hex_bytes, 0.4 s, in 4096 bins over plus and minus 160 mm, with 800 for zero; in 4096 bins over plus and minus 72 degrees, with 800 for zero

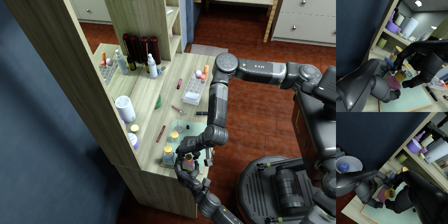R -5 1062 485, 0 100 1, -99 0 17, 34, tips 14 22 124, 24 72 126, 7 71 125, -10 40 66, -21 39 59. L -7 1099 478, 16 34 93, 99 0 -17, 47, tips 15 -16 124, 24 -77 125, 6 -78 125, -10 -43 56, -22 -41 51. Base. Camera 1154, -7 82 56, 100 9 0

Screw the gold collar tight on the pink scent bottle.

7F07FD8037FD7FF34BC1180E8378008017AC8008007BC8008008008008008008008027FF804800800800AA5800800800800800800800800800800800800800800800800800800
